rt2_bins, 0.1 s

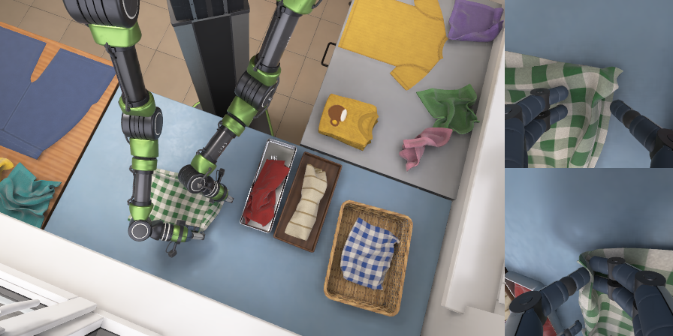R 560 -207 27, 8 50 -87, -47 -75 -47, 0, tips 0 -6 142, 12 9 145, -12 8 145. L 437 -116 28, -3 -4 -100, 55 83 -4, 45, tips 0 32 145, 12 -31 147, -12 -31 147. Base. Camera 644 -36 1268, -22 6 -97, 22 98 1

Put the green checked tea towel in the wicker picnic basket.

0 128 128 128 128 128 128 255 128 128 128 128 128 128 128 128 128 128 128 126 128 128 128 162 128 128 128 128 128 128 128 128 128 128 128 128
